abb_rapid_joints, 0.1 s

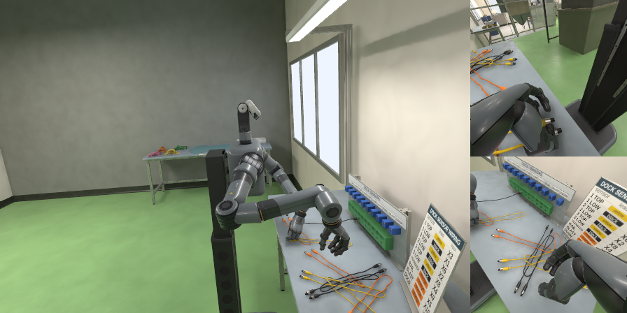R joints -33 63 36 119 92 -87 -9, 334 -469 244, -38 17 -91, 89 34 -31, 24, tips 17 26 124, 25 67 125, 6 67 125, -14 67 121. L joints 31 45 -76 118 70 -63 -19, 248 33 22, -37 24 -90, 15 97 20, 12, tips 18 -27 107, 26 -66 109, 6 -44 75, -13 -40 67. Torso joints 812. Base. Camera 71 -1491 849, -5 98 -22, 100 4 -9
T_ROB_R: MoveAbsJ [-32.9,62.9,35.9,118.5,92.3,-86.6,-9.2], vmax, fine, tool0;
T_ROB_R: g_MoveTo 24.2;
T_ROB_R: Set_thumb [17.1,26.3,123.6];
T_ROB_R: Set_index [25.3,67.2,124.7];
T_ROB_R: Set_middle [5.6,66.8,125.0];
T_ROB_R: Set_ring [-14.4,67.3,121.2];
T_ROB_L: MoveAbsJ [30.9,45.1,-76.4,118.0,70.3,-62.7,-19.0], vmax, fine, tool0;
T_ROB_L: g_MoveTo 11.9;
T_ROB_L: Set_thumb [17.7,-26.7,107.4];
T_ROB_L: Set_index [25.7,-66.4,108.6];
T_ROB_L: Set_middle [5.6,-43.7,75.0];
T_ROB_L: Set_ring [-13.1,-40.1,67.1];
Set_torso [811.8];
Set_base [0.0,0.0,0.0];

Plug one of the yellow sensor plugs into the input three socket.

T_ROB_R: g_MoveTo 24.4;
T_ROB_R: Set_thumb [17.1,26.1,123.7];
T_ROB_R: Set_index [25.0,67.3,124.8];
T_ROB_R: Set_ring [-14.8,67.2,121.2];
T_ROB_L: MoveAbsJ [28.4,46.2,-79.7,119.0,66.4,-59.9,-18.5], vmax, fine, tool0;
T_ROB_L: Set_thumb [17.6,-26.3,107.5];
T_ROB_L: Set_index [25.8,-66.4,108.6];
T_ROB_L: Set_middle [5.6,-43.6,74.8];
T_ROB_L: Set_ring [-13.1,-40.4,67.1];
